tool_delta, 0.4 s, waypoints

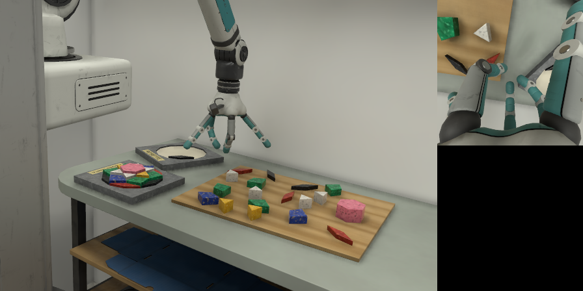R 37 337 1191, 0 100 0, -27 0 96, 27, tips 0 -22 147, 110 -36 131, 13 17 146, -13 18 146, -112 -37 130. Base. Camera 416, 2 27 96, 100 -7 0

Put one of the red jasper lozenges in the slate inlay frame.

R459468504500500491501t500500500i502500498m500501500r500500500l501500500 B500500500
